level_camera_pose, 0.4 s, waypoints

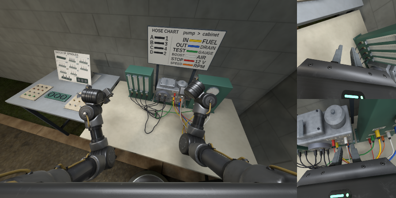R 258 497 489, 15 78 60, 97 0 -24, 25. L -275 506 475, -1 74 67, 79 -40 46, 25. Base. Head 0 48. Camera 718, 0 74 67, 100 0 0
R564624372515578560597500476025 L431626369499574567579460546025 B500500500 E500500

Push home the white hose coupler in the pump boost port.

R563626372515582556597500475025 L431627369498573568579459546025
